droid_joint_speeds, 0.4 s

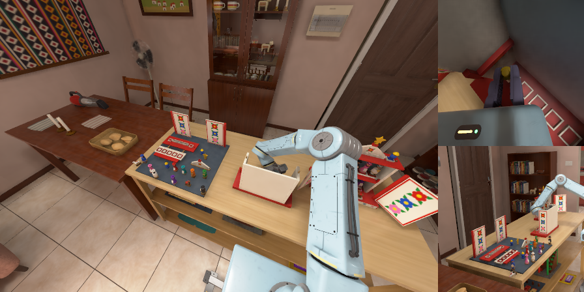R joints 0 58 34 95 -82 119 -39, 478 82 93, -49 -65 -58, -80 59 1, 13. Torso joints 525. Base. Head 22 43. Camera 17 215 717, 68 27 -69, 37 -93 0

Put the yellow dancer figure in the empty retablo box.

[-0.01, 0.06, -0.01, -0.01, 0.00, -0.05, 0.05, 1.00, 0.000, 0.000, 0.000, 0.000, 0.00, 0.00]
